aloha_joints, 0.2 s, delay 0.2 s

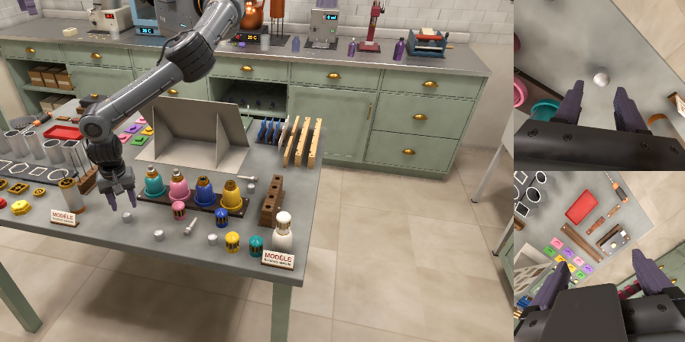R joints -12 137 12 102 -73 43 119, 425 -459 493, 0 0 -100, 0 -100 0, 94. L joints 80 39 -112 74 -60 4 9, 523 297 66, -3 -6 -100, 88 -47 0, 46. Torso joints 754. Base. Camera 768 1131 751, -56 -58 -59, -72 69 0
[1.388, 0.673, -1.960, 1.294, -1.040, 0.063, 0.162, 0.49, -0.215, 2.390, 0.211, 1.772, -1.278, 0.754, 2.072, 1.00, 0.754, 0.000, 0.000, 0.000]

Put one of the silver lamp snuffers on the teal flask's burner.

[1.377, 0.648, -1.977, 1.291, -1.026, -0.013, 0.186, 0.49, -0.215, 2.389, 0.211, 1.772, -1.278, 0.755, 2.072, 1.00, 0.754, 0.000, 0.000, 0.000]
